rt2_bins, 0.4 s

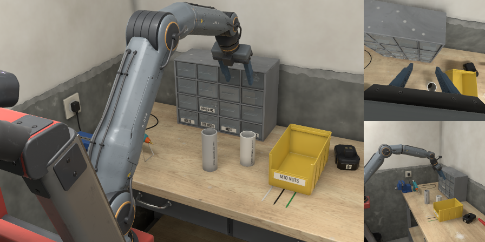R 851 15 297, 50 0 -87, 0 -100 0, 76. Camera -557 -566 894, 77 45 -45, 49 -87 -5

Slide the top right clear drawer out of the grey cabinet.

0 146 118 121 127 122 127 103
